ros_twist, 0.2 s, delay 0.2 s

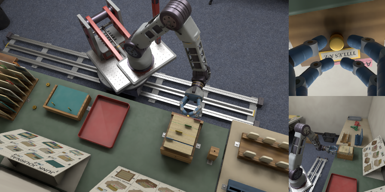R 834 -62 63, 55 -83 0, 82 55 14, 28, tips 19 -21 146, 18 23 146, -18 12 143, -18 -12 143. Base. Camera 1142 -422 1197, -41 20 -89, 58 81 -9

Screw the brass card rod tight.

twist: {linear: {x: 0.029, y: 0.018, z: -0.026}, angular: {x: -1.23, y: 1.85, z: -0.01}}
gripper: {position: 0.024}
thumb: {thumb_x: 0.000, thumb_y: 0.020, thumb_z: -0.001}
index: {index_x: 0.000, index_y: -0.011, index_z: -0.001}
middle: {middle_x: 0.000, middle_y: -0.018, middle_z: 0.001}
ring: {ring_x: 0.000, ring_y: 0.027, ring_z: 0.001}
cmd_vel: {linear: {x: 0.000, y: 0.000}, angular: {z: 0.00}}
